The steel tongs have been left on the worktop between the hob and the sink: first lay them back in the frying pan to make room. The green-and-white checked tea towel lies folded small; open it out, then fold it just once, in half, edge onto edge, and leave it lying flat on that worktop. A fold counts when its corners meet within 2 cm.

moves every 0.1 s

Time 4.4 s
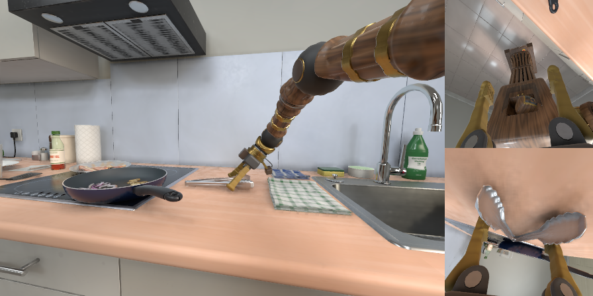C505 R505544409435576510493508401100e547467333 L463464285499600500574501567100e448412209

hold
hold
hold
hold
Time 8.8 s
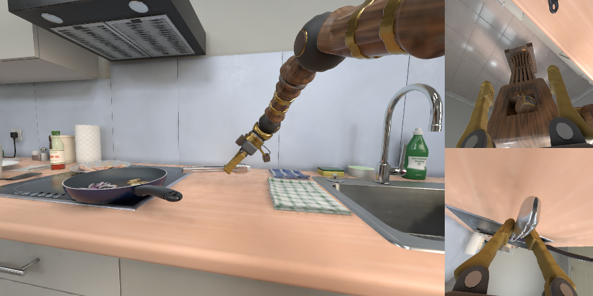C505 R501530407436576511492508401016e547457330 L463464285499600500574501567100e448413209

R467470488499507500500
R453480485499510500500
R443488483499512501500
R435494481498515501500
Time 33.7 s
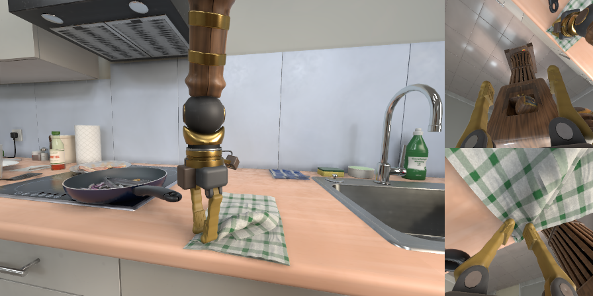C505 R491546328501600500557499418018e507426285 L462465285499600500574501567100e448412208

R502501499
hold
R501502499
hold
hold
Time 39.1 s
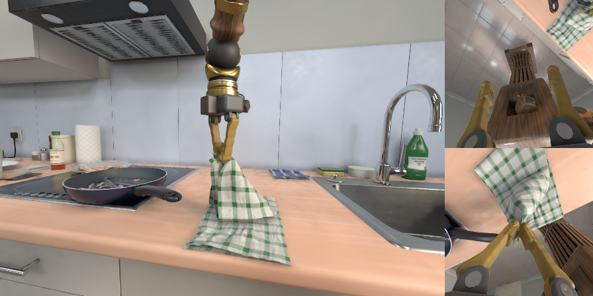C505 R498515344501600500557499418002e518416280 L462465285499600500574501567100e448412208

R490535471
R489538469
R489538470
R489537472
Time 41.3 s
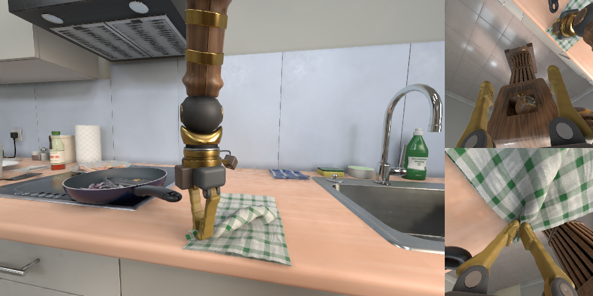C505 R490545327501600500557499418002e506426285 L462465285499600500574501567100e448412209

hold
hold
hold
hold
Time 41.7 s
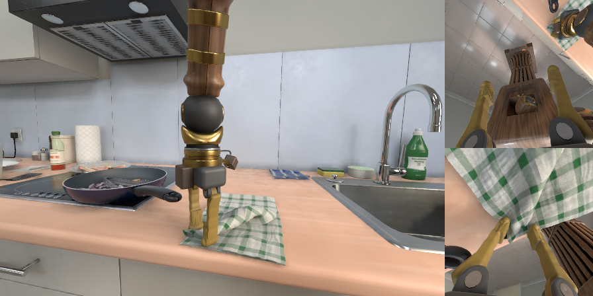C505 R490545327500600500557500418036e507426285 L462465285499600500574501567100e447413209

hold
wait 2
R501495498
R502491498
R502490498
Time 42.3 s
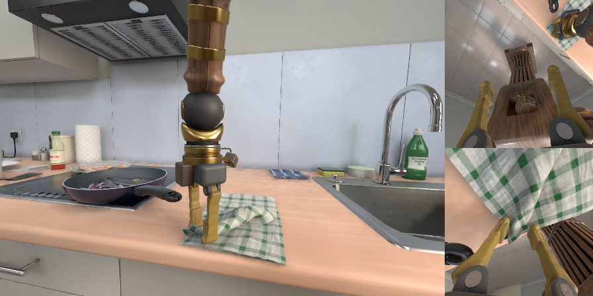C505 R490544327500600500557500418036e507425284 L462465285499600500574501567100e448412208

R502494499
hold
hold
hold
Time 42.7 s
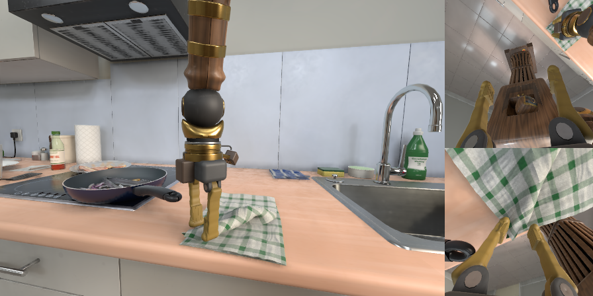C505 R490543327500600500557500418036e507424283 L462465285499600500574501567100e448412208

R501498499500500500488
R502498500
hold
hold
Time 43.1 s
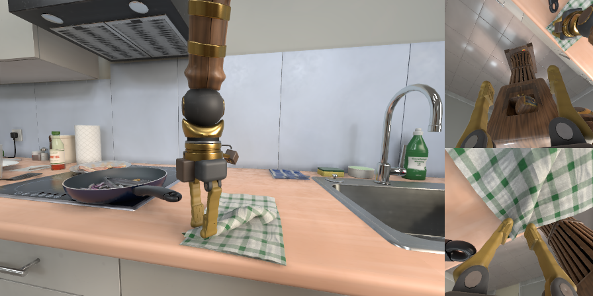C505 R490543328500600500557500418024e507424283 L462465285499600500574501567100e448412208

R501499499
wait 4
R500499498500499500494
R498499498500498500500
R496499497500497500500
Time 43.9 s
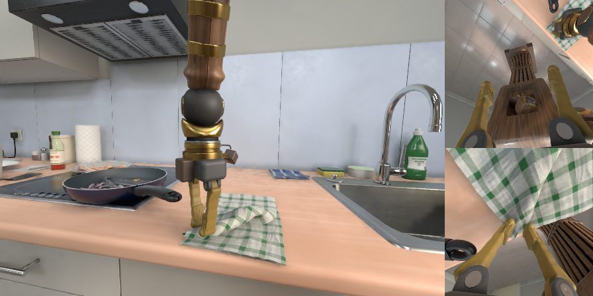C505 R490542327501600500558500419018e507424283 L462465285499600500574501567100e448412208

R495499497500496500500
R496502497500496500500
R497504498500497501500
R498507498
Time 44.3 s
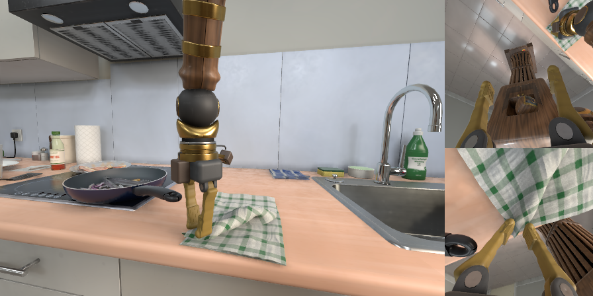C505 R488543327501600500562499421018e507425283 L462465285499600500574501567100e448412209

R500508499
R501506499
R501503499
hold
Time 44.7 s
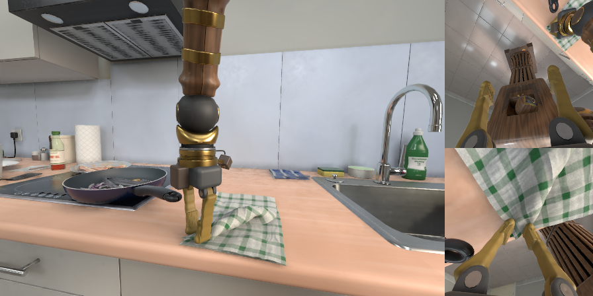C505 R487545327500600500562500421018e506426285 L462465285499600500574501567100e448412208

hold
hold
hold
R501501499
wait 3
R501501499500500500491
R501502499500500500491
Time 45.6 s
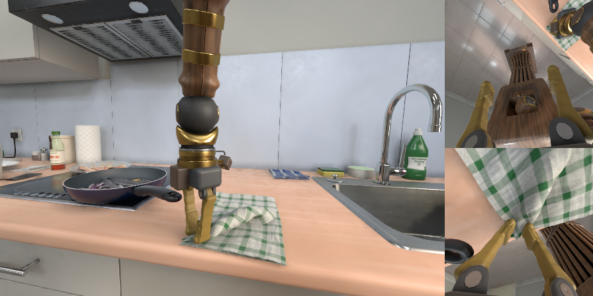C505 R487546327500600500562500421010e506426285 L462465285499600500574501567100e448413209

R501502499500500500492
hold
R502500498500500500495
hold
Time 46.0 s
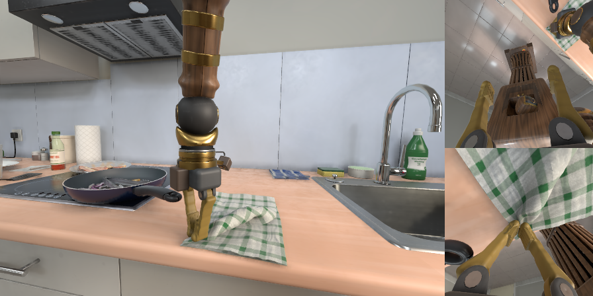C505 R487546327500600500562500421001e506427285 L462465285499600500574501567100e448412209

hold
hold
hold
R501495499500500500522
R501490499
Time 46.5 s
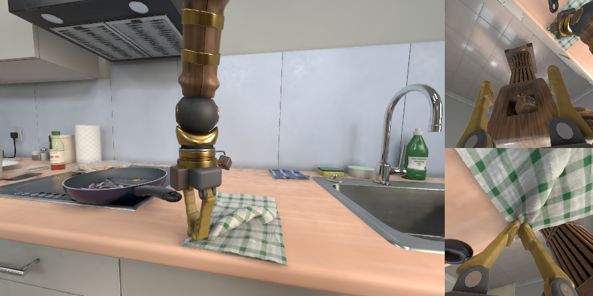C505 R487546327500600500562500422001e506426285 L462465285499600500574501567100e448412208

R502489500
R503491501
R503497501
R503502501
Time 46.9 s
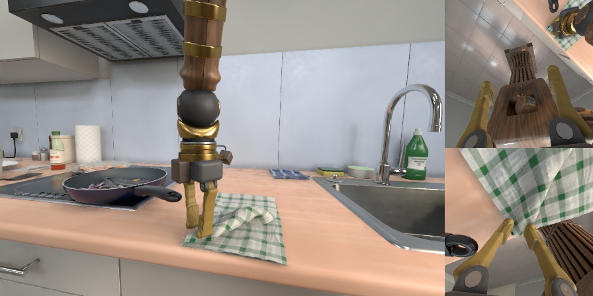C505 R488543327500600500562500422022e507425283 L462465285499600500574501567100e448412209

R503507500
R502509500
R501507499
hold
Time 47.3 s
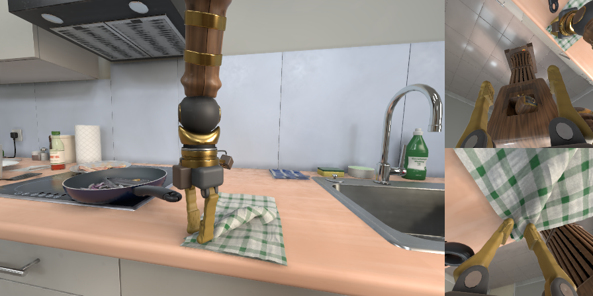C505 R488546328500600500562500422022e506426285 L462465285499600500574501567100e448412208

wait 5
R501502499
hold
hold
hold
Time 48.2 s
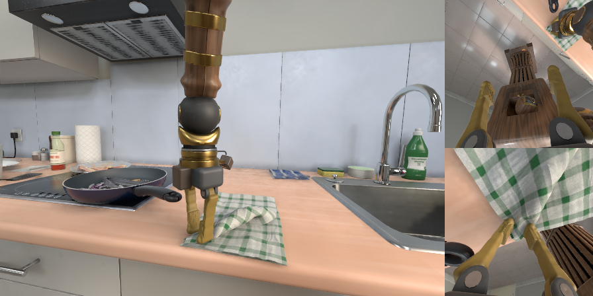C505 R488546328500600500562500422022e506427286 L462465285499600500574501567100e447413209

R501502498500500500490
R502502498500500500490
R502502498499500500490
R502501498499500500494
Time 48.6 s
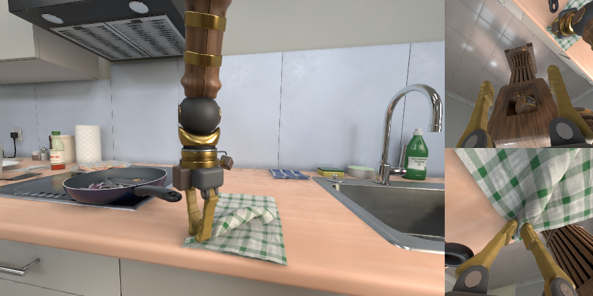C505 R488546328500600500562500422006e506427285 L462465285499600500574501567100e448412209

hold
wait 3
R502498500
R503493501
R505485504
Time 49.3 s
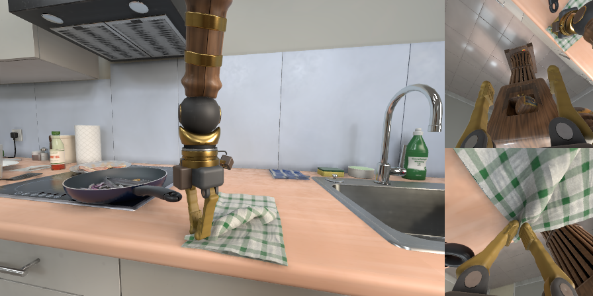C505 R488545328500600500562500422003e507426286 L462465285499600500574501567100e448412208

R507478506
R508474508
R509473507
R507478506
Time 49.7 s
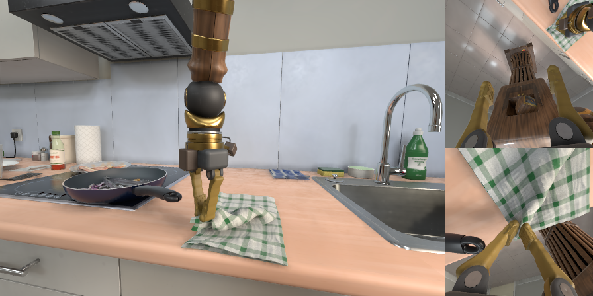C505 R490539330500600500562500422003e510422283 L462465285499600500574501567100e448412208

R505484504
R503491502
hold
hold
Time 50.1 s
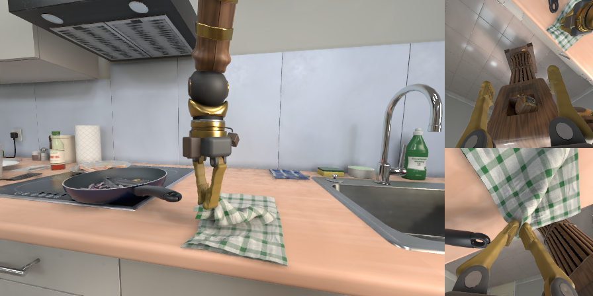C505 R492533332500600500562499422003e511421282 L462465285499600500574501567100e448412208

hold
R503494502
R505489506
R509479513
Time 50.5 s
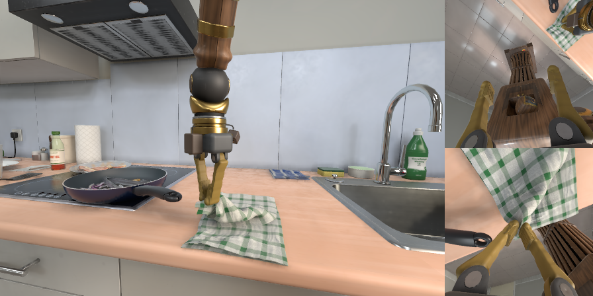C505 R492531334500600500562500422003e512420281 L462465285499600500574501567100e448412208

R511471518
R513466521
R513466521
R511472517
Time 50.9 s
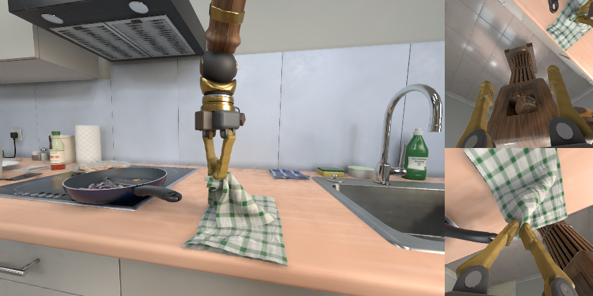C505 R496520341500600500562500422003e516417281 L462465285499600500574501567100e448412208

R509479512
R505487507
R503494502
hold
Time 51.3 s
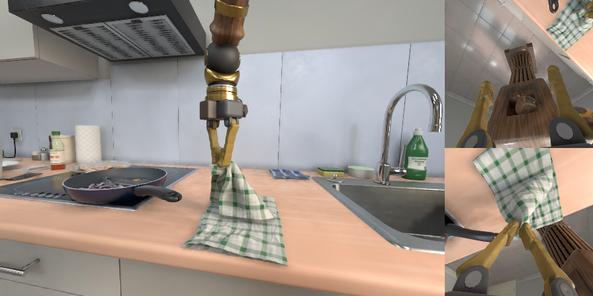C505 R498516344500600500562500422003e518416281 L462465285499600500574501567100e448412208

hold
hold
hold
hold
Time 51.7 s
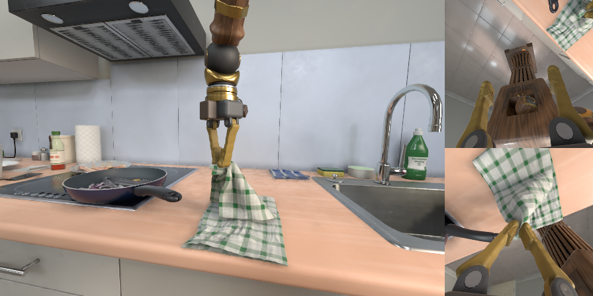C505 R498516344500600500562500422003e518416281 L462465285499600500574501567100e448412208

hold
hold
hold
R499504495
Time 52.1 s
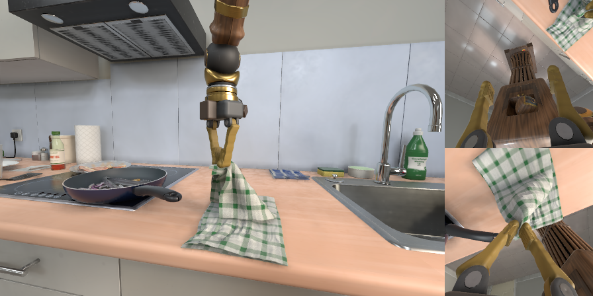C505 R498516344500600500562500422003e518416281 L462465285499600500574501567100e448412208

R497510490
R494521482
R491529475
R489535471
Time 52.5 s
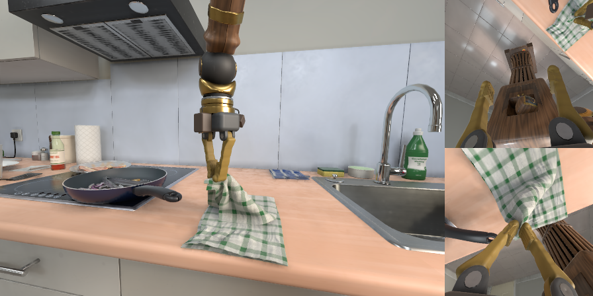C505 R495524338500600500562499422003e516417281 L462465285499600500574501567100e448412208

R488536471
R489536475
R491533481
R492531486
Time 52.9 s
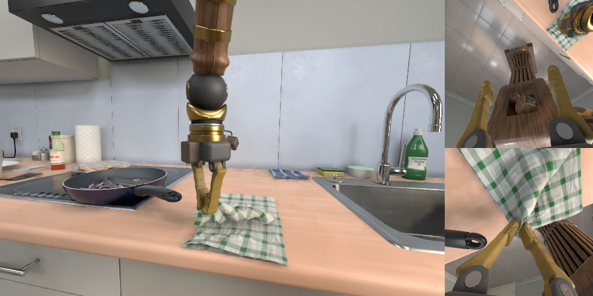C505 R491537330501600500562499422003e511421281 L462465285499600500574501567100e448412208

R493528489
R495522492
R497515494
R499508497
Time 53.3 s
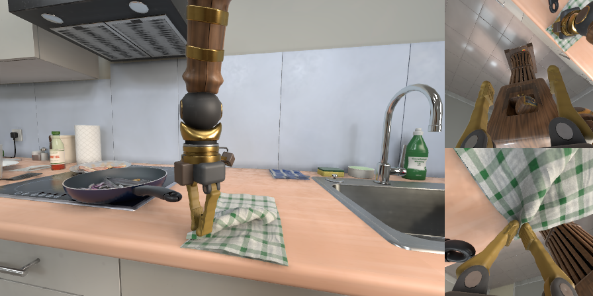C505 R489544328501600500562499422003e507425285 L462465285499600500574501567100e448412208

hold
hold
hold
R501498499500500500527
R501497499
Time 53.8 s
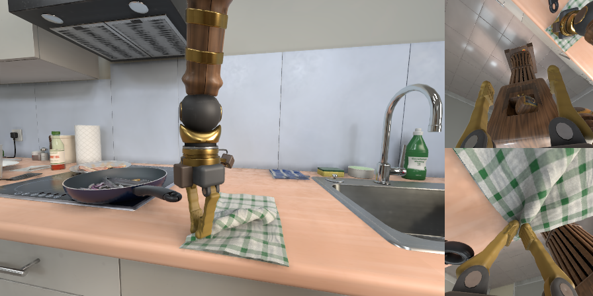C505 R489545328500600500562499422004e507426285 L462465285499600500574501567100e448412208

R501494499501501500500
R502491499501503501500
R503486498500511501500
R503482498500520501500e495502496
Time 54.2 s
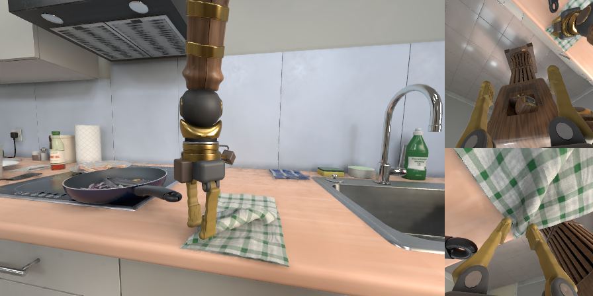C505 R489542328500600500559500419030e508424283 L462465285499600500574501567100e448412208

R503484498500531500500e494503497
R502488499500540500500e495505502
R502493499500547500500e494508506
R502496499500551500500e492510507
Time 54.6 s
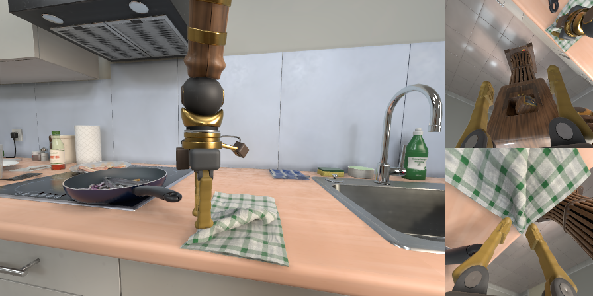C505 R489538328500600500519500402030e509422280 L462465285499600500574501567100e448413209

R502498499500553500500e490511507
R501499498500553500500e489512507
R501499499500552500500
R501499499500550500500
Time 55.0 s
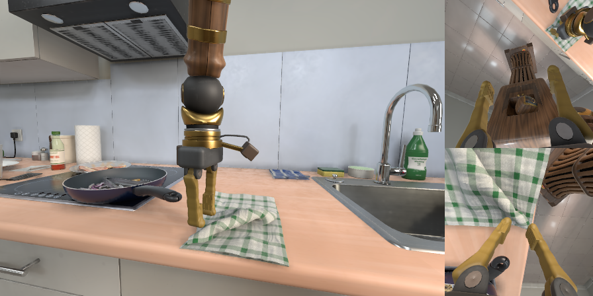C505 R490537328500600500457500410030e508422279 L462465285499600500574501567100e448413208

R501499499500541500500e479517498
R501499498501530500500
R501499498501518500500
hold
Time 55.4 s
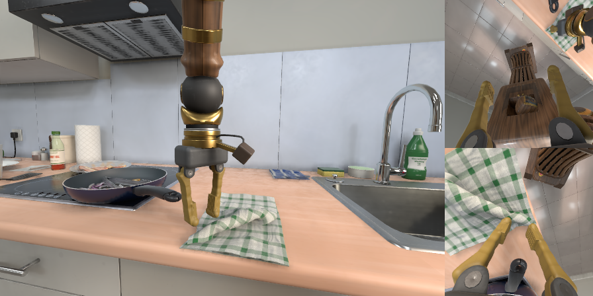C505 R490537328500600501424501435030e504424275 L462465285499600500574501567100e448412208

R501499499
hold
hold
hold
R500500500500493500489
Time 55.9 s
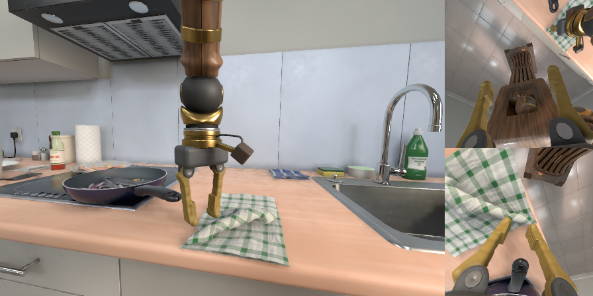C505 R490537328501600501423501436030e504424275 L462465285499600500574501567100e448412208

R498501502499484500500
R495503505499472500500
R494505508499462501500
R493507509500459501500
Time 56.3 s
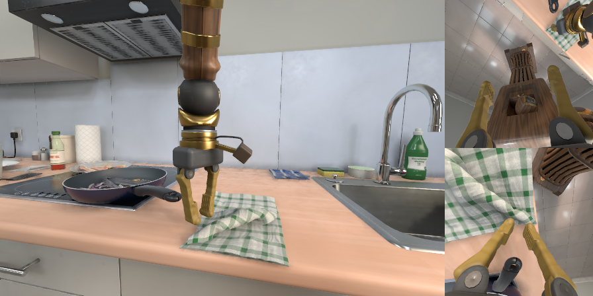C505 R488538329501600500439500421019e505424279 L462465285499600500574501567100e448412208

R494509508500462501500
R496512505500473501500
R498514502500484500500
R500514500
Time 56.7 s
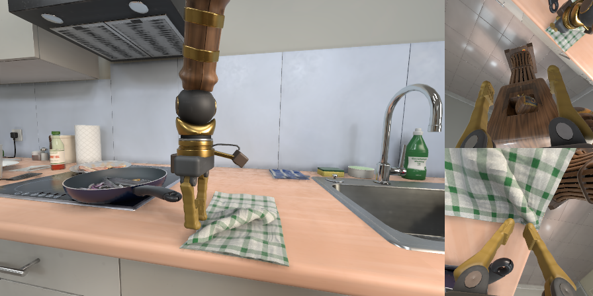C505 R486542332500600499478499403019e507426286 L462465285499600500574501567100e448412208

R501511499
R501506499
hold
hold
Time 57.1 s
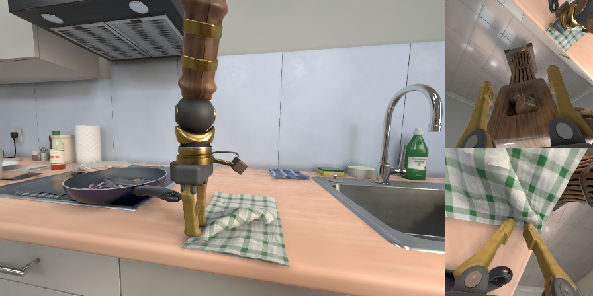C505 R486545332500600500479500402019e506428288 L462465285499600500574501567100e448412208

hold
hold
R501501499
hold
R501502499
hold
hold
hold
R501500499
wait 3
R501499498
hold
hold
R501500499
R501500499500500500513
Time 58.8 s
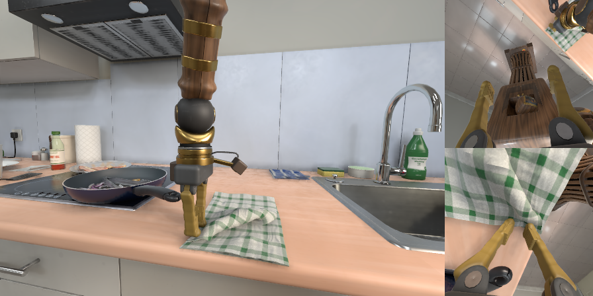C505 R486545332500600500479500402019e506428288 L462465285499600500574501567100e448412208

R501501499
hold
hold
R502502499
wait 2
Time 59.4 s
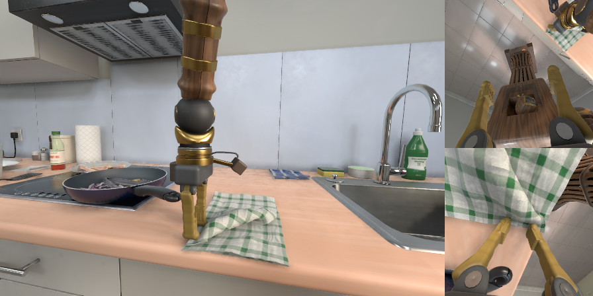C505 R486546332501600500479500402031e506428288 L462465285499600500574501567100e448412209

R502502499500500501490
R501502499500500501490
R501502499500500500490
R501502498500500500490
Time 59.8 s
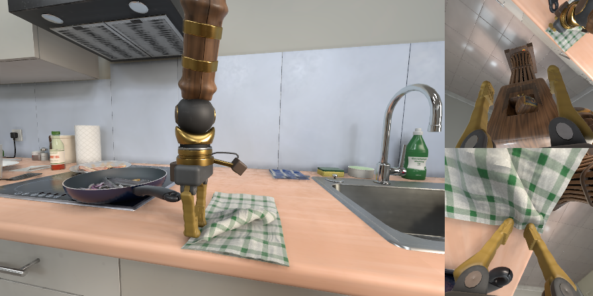C505 R486546332500600500479500402017e506428288 L462465285499600500574501567100e447413209

R501502498500500500490
R502501498500500500494
R502500498499500500494
hold
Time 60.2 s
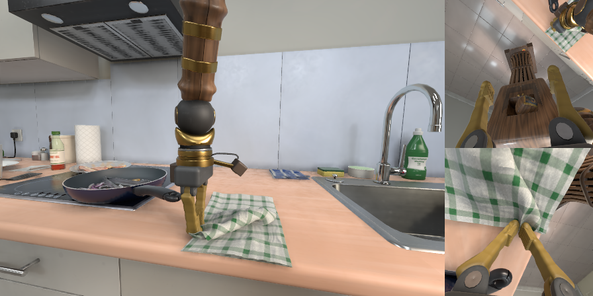C505 R486546332501600500479500402002e506428288 L462465285499600500574501567100e448412208

R501500499
hold
hold
R502496500
R504492501
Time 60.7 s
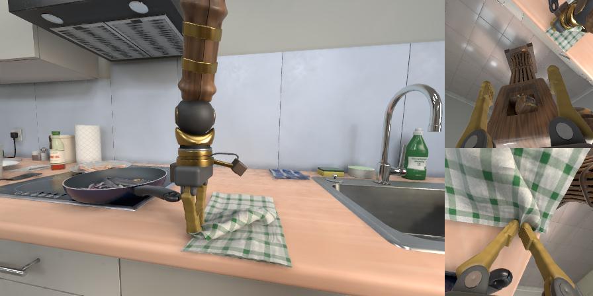C505 R486546332501600499479499402002e506428288 L462465285499600500574501567100e448412209

R506484502
R508477504
R510472505
R510471505
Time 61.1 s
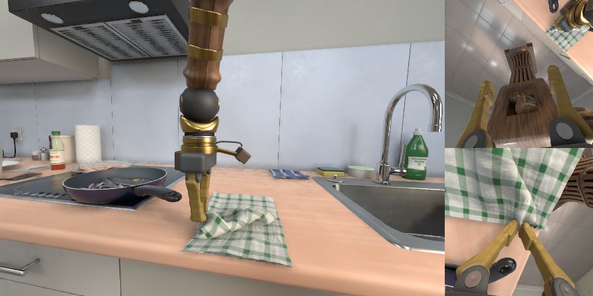C505 R488539334500600499479499402002e509425286 L462465285499600500574501567100e448412208

R509476503
R507483502
R504491500
hold
